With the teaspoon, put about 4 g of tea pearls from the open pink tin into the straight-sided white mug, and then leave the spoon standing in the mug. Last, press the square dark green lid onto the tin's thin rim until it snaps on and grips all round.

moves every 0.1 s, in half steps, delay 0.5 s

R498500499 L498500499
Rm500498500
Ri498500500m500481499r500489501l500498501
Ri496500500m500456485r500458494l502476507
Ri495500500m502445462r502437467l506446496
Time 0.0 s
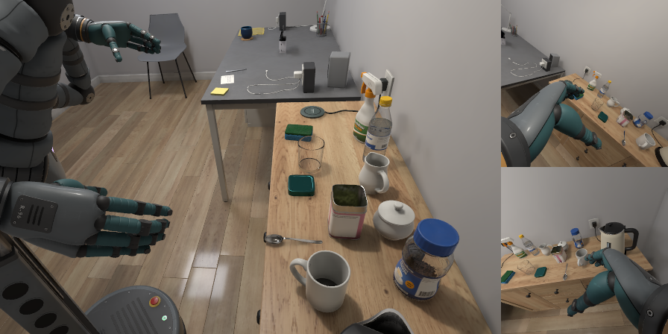C538 R453568324530567568590504457096t515488623i521606624m504606625r487607622l472604602e433507353 L423549450567549444433506426096t515512623i521394624m504394625r487393622l472396602e353587482

Rm502460457r503450448l507439468
Ri498500500m502483469l505462455
Rl501489465
Rm500499494l500500486
Ri500499500m500500496r500501495l500501494
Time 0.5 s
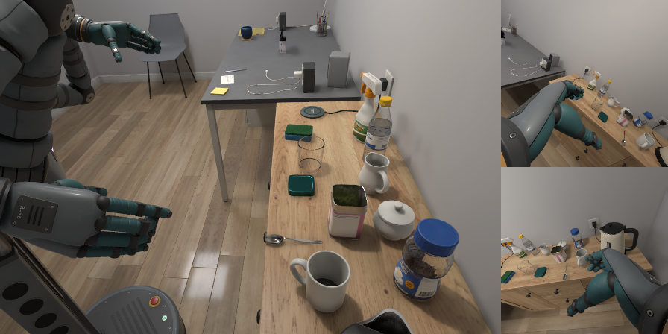C538 R453568324530567568590504457080t515488623i517606624m504560609r488562613l474576609e433507353 L423549450567549444433506426096t515512623i521394624m504394625r487393622l472396602e353587482

R503502503498496499500t500506501i500494501
R509506508495490497500t500511501i500489501
R521512515489480493500t500512501i500486498
R535520521484470488500t500510499i500486492
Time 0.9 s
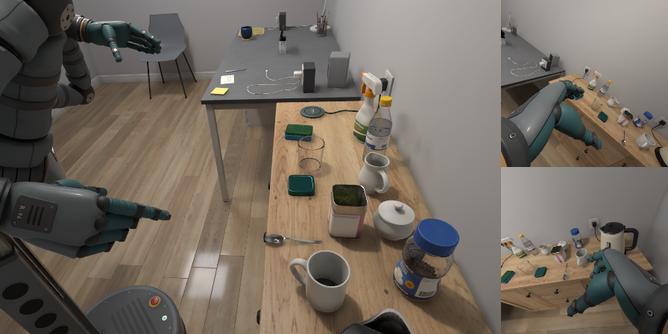C538 R453568324530567568590504457072t515488623i515605624m506543577r490539571l478538563e433507353 L423549450567549444433506426096t515512623i521394624m504394625r487393622l472396602e353587482

R550526529479460485500t500510493i500487484
R558532535475454485500t500513486i501489486
R561534538472450483500t501511484i501490491
R562534540472448481500t501510489i501489498
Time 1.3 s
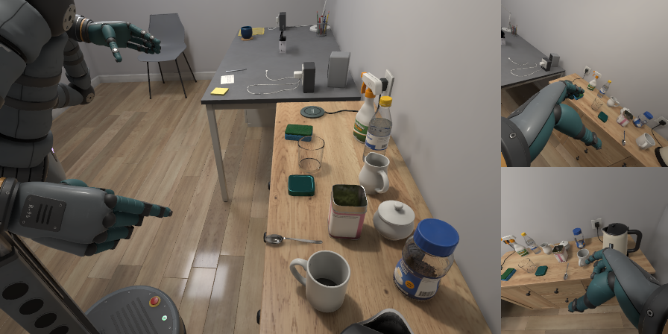C538 R457570327525570567595498468052t515500624i516590624m506544575r490540566l478539560e433508353 L423549450567549444433506426096t515512623i521394624m504394625r487393622l472396602e353587482

R562534540472448481500t501511495i501490500
R562534540472448481500t501510498i501495500
R560534541472448481500t500506499i500499499
R561536543472448481500t500502499i501495498m500500498r500500498l500501499
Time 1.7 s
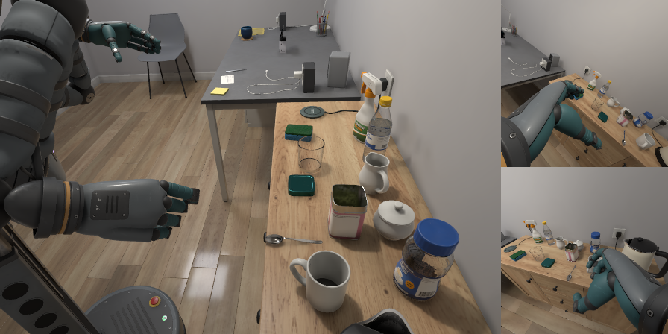C538 R468577333512579561599485500031t516514612i516576608m506544575r490540566l478539560e438511355 L423549450567549444433506426096t515512623i521394624m504394625r487393622l472396602e353587482

R561536543472448481500t500496500i500498500m500500499r500500499
R561534543472448481500t500501500m500500501
R560534541473450481500i500499500m500500501r500500501l501500500
R558536541473450481500t500507498i501493497m500500499r500500499l501500499
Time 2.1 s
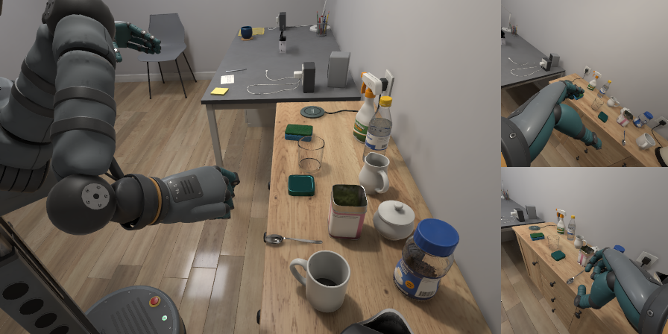C538 R481585342501589545588477542016t517525606i517568608m506544575r490540566l478539560e443517358 L423549450567549444433506426096t515512623i521394624m504394625r487393622l472396602e353587482

R558536541472448481500t501502500i500501500m501500500r500500501l500500501
R556534542472448481500t501503500i500499500m501500500r499500500l500499500e522544517
R553538539476454482500t500500501i499504502m500500501r500500501l500500501e520544511
R548544534479460485500e521548506
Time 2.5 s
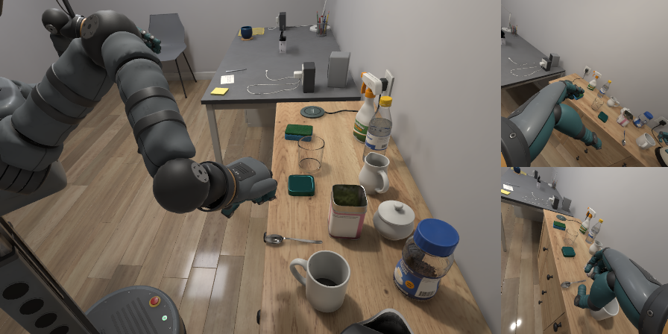C538 R495593350500597525561480577014t517525606i518565608m506543574r490540565l479539559e449525363 L423549450567549444433506426096t515512623i521394624m504394625r487393622l472396602e353587482

R538552524484470488500
R530560516491482492500
R522564510496492495500
R519568507
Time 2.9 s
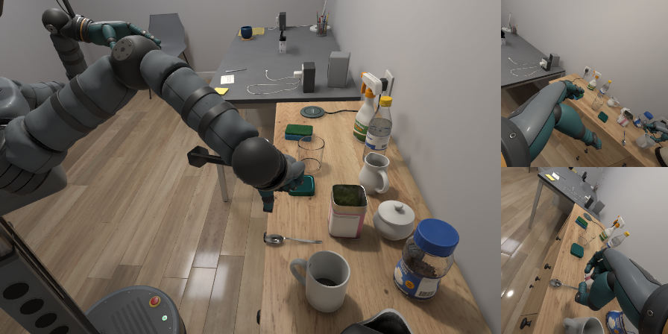C538 R509602359507600506524493597009t518529606i518564607m507543574r490540566l479539559e454535367 L423549450567549444433506426096t515512623i521394624m504394625r487393622l472396602e353587482

R516572506
R516572504
R514566504
R512556505
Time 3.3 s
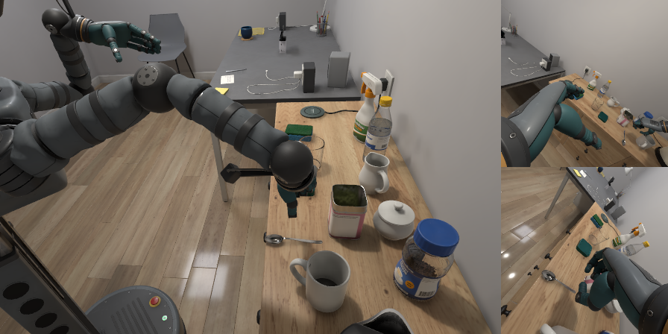C538 R517615363512599499508500600011t517529606i517566608m506543574r490540566l479539560e459546367 L423549450567549444433506426096t515512623i521394624m504394625r487393622l472396602e353587482

R507542504
R502528501
R500514500
hold
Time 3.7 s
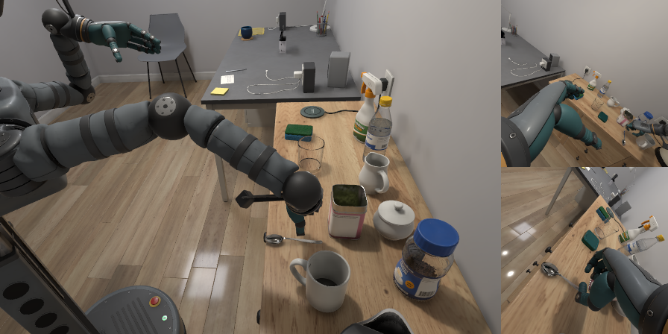C538 R521633364512599499508500600011t517529606i517566608m506543574r490540566l479539560e462559363 L423549450567549444433506426096t515512623i521394624m504394625r487393622l472396602e353587482

hold
hold
hold
hold
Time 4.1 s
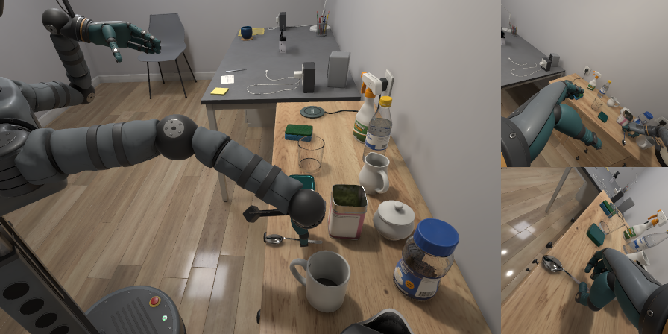C538 R523638364512599499508500600011t517529606i517566608m506543574r490540566l479539560e463565361 L423549450567549444433506426096t515512623i521394624m504394625r487393622l472396602e353587482

R494496502
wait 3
R498500499
R500504500
R500508500
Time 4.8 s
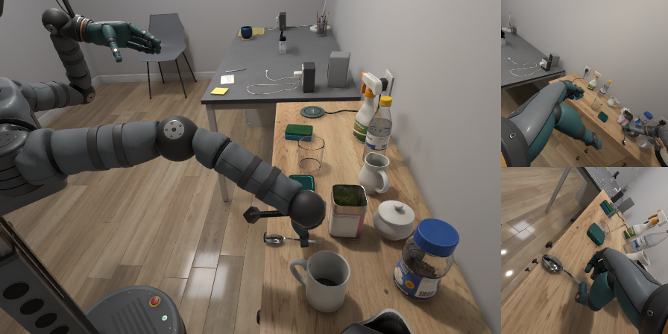C538 R522638365512599499508500600011t517529606i517566608m506543574r490540566l479539560e462564361 L423549450567549444433506426096t515512623i521394624m504394625r487393622l472396602e353587482

R500510500
R502508499
R502508499
R499508498
R499508498
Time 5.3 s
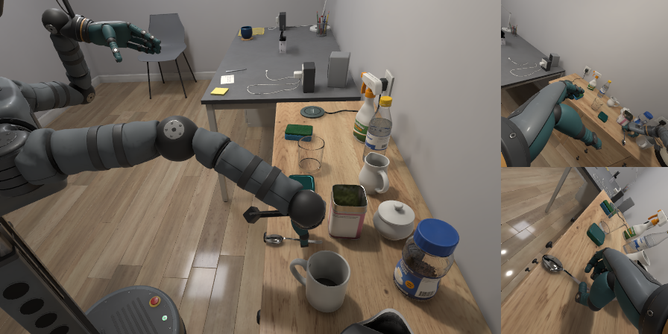C538 R523639364512599499508500600011t517529606i517566608m506543574r490540566l479539560e463566361 L423549450567549444433506426096t515512623i521394624m504394625r487393622l472396602e353587482

R498510501
R496510501
R496508501
R496508501
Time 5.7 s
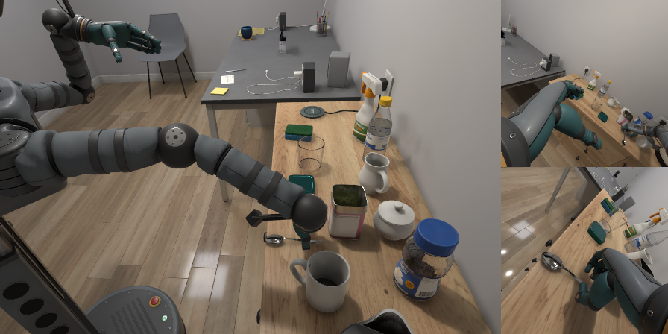C538 R524641364512599499508500600011t517529606i517566608m506543574r490540566l479539560e463568359 L423549450567549444433506426096t515512623i521394624m504394625r487393622l472396602e353587482

R496506499
R496504499
R496504501
R496504501
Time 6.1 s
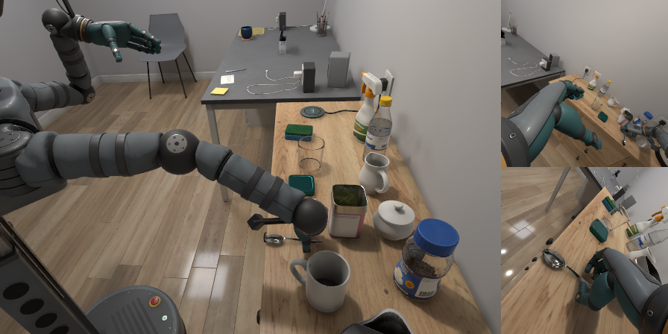C538 R524644364512599499508500600011t517529606i517566608m506543574r490540566l479539560e463571358 L423549450567549444433506426096t515512623i521394624m504394625r487393622l472396602e353587482

R496506499
R496508499e498520499
R496498501500500500500e501504498
R496498499
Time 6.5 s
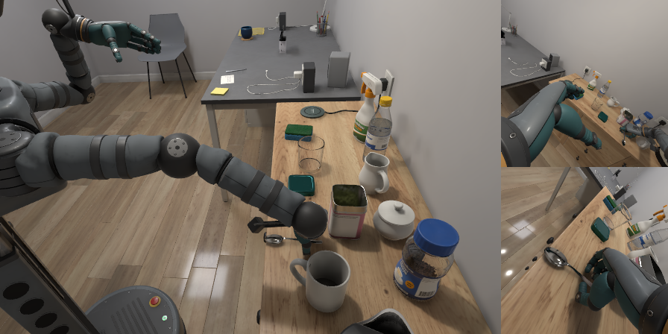C538 R524645364512599499508500600011t517529606i517566608m506543574r490540566l479539560e463572357 L423549450567549444433506426096t515512623i521394624m504394625r487393622l472396602e353587482

hold
hold
hold
hold
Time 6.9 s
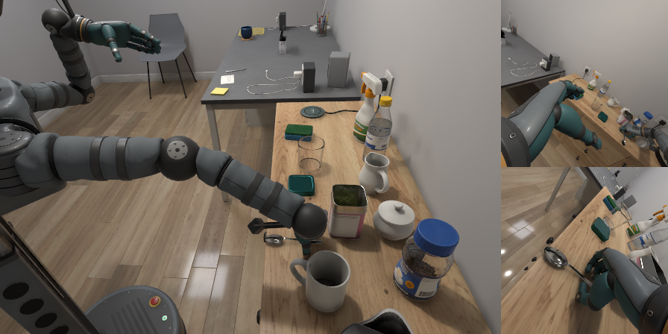C538 R524646364513599499508499600011t517529606i518565607m506543574r490540566l479539560e463573357 L423549450567549444433506426096t515512623i521394624m504394625r487393622l472396602e353587482

R495502497496500501500t500501500i500499500
Rt500505500i500495500
R498504499
Ri500496500
Ri500496501
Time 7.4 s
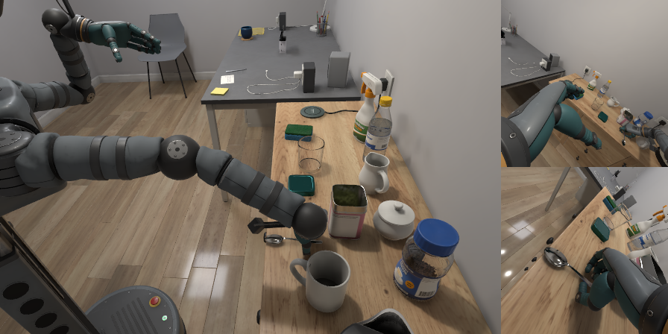C538 R524646365512599500508499600011t517529606i517566608m506543574r490540566l479539560e463572357 L423549450567549444433506426096t515512623i521394624m504394625r487393622l472396602e353587482

Rt500501500i500496501
Rt500502500i500496501
Rt500503500i500496501
Ri500496500
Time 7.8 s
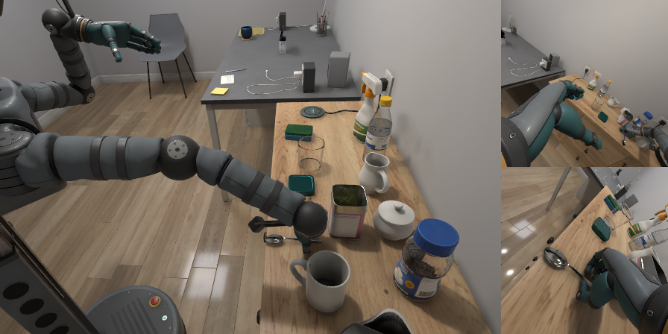C538 R524646365512599499508500600004t517533606i518562607m506543574r490540566l479539560e463573357 L423549450567549444433506426096t515512623i521394624m504394625r487393622l472396602e353587482

Rt500503500i500495500
hold
Rt500500499i500499500
Rt501503497i501496498m500500498r500500498l500500498
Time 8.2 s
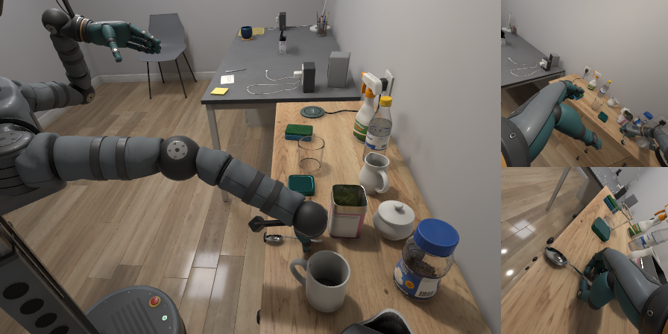C538 R524646365512599499508500600000t517535606i518558608m506543574r490540566l479539560e463573357 L423549450567549444433506426096t515512623i521394624m504394625r487393622l472396602e353587482

Rt501507495i501493496m500500497r500500497
R494502495m500500497l501500497
R494498495t501508497i501493497m500500497r500500497
R495496497t501507497m500500497r500500497l501501498
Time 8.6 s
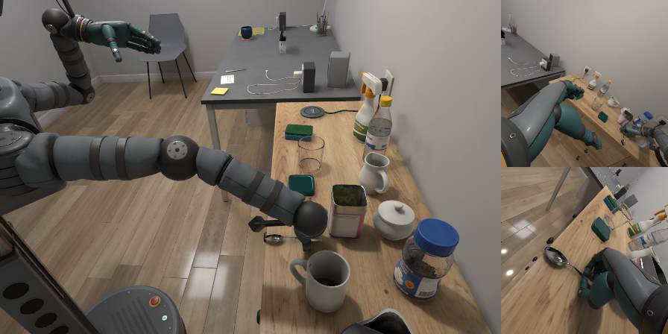C538 R524646365512599499508500600000t517536607i519556608m506543574r490540566l479539560e463573357 L423549450567549444433506426096t515512623i521394624m504394625r487393622l472396602e353587482

R498492499t501504498i501495498m500500497r500500497l500500498
R498490501t501503499m500500497r500500497l500500498
R496486501t501501500i501497498r500501498l500500498
R494482502
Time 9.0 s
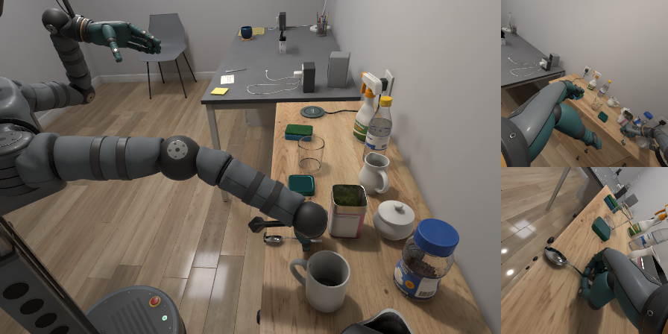C538 R524646364512599498508501600000t517538605i519555607m506543571r490540563l479539557e463572357 L423549450567549444433506426096t515512623i521394624m504394625r487393622l472396602e353587482

R497478503
R496480501t500503499i500497499m500500501r499500501l500500501
Rm500500502
hold
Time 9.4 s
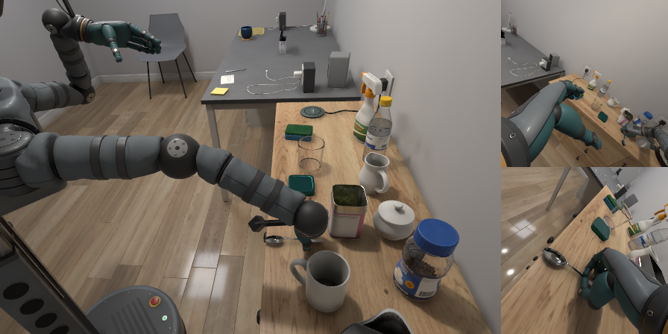C538 R524644364512599498509501600000t518538605i519554607m507543567r491541559l479540554e463571357 L424549450567549444433506426096t515512623i521394624m504394625r487393622l472396602e353587482

Rm500501500r500501500
Rm500501498r500501499l500501499
Rr500501498
Rm500500498l500501498
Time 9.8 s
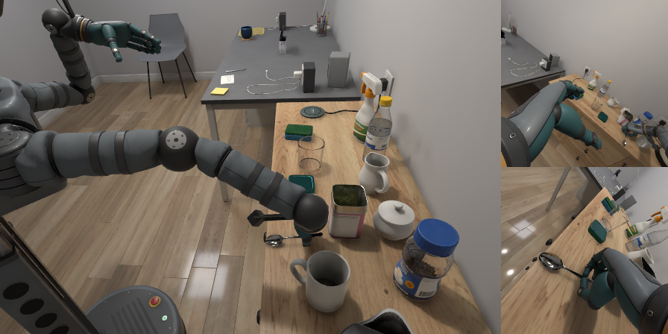C538 R524641364512599498508501600000t518538606i519553607m507543568r490541560l478540554e463568359 L423549450567549444433506426096t515512623i521394624m504394625r487393622l472396602e353587482

hold
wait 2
R496494499
R496490499
R496486501
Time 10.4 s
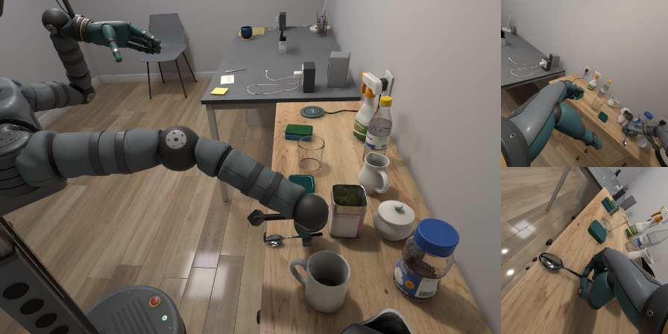C538 R524641364512599498508501600000t518538606i519553607m507544565r490542558l478541553e463569359 L423549450567549444433506426096t515512623i521394624m504394625r487393622l472396602e353587482

R496480501
R496468501
R496458501
R496438501
R496420501
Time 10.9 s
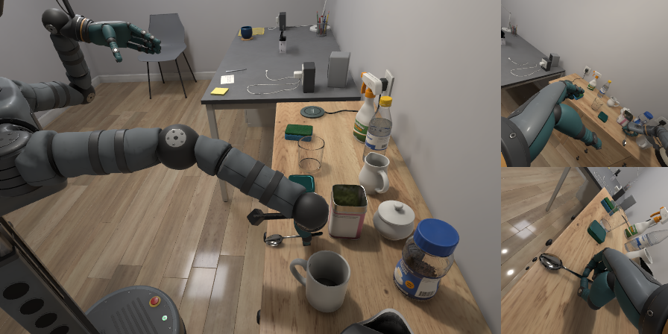C538 R524639364512599498508501600000t518538606i519553607m507544565r490542558l478541553e463568359 L423549450567549444433506426096t515512623i521394624m504394625r487393622l472396602e353587482

R496412501
R498414501501504502500
R504432499501514502500
R510456499503526503500
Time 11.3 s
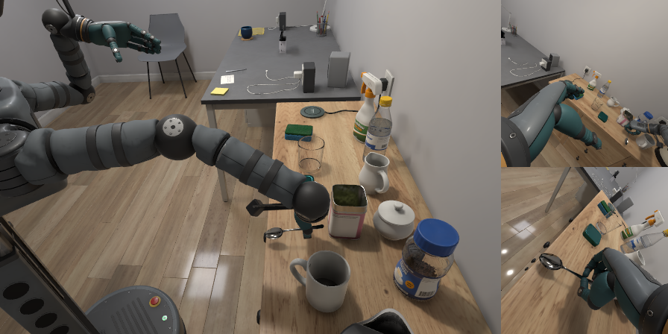C538 R524630364512599498508501600000t518538606i519553607m507544565r490542558l478541553e462561361 L424549450567549444433506426096t515512623i521394624m504394625r487393622l472396602e353587482

R516480499506536505500
R518496499506544507500
R520500496506548507500
R520498496506548507500e498496507
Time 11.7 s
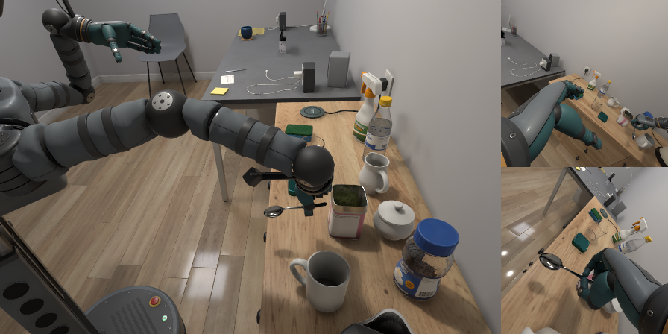C538 R525613364511599498513500599000t518538606i519553607m507544565r490542558l478541553e461552363 L423549450567549444433506426096t515512623i521394624m504394625r487393622l472396602e353587482

R520494496506548507500
R520490498506548507500
R522490498506548507500
R524494497506548505500
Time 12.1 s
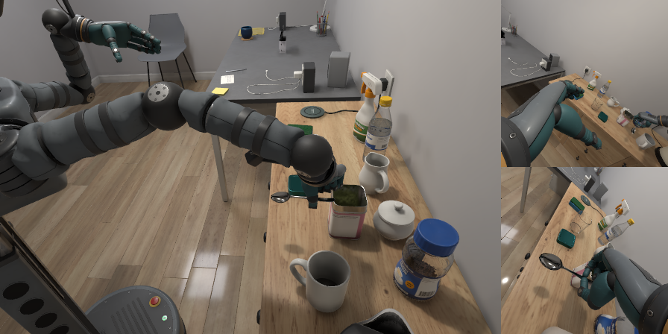C538 R529611364506600500543498590000t518538606i519553607m507544565r490542558l478541553e460550365 L424549450567549444433506426096t515512623i521394624m504394625r487393622l472396602e353587482

R526500495506548505500
R526504495506548507500
R528508496506548507500
R530508495506550507500
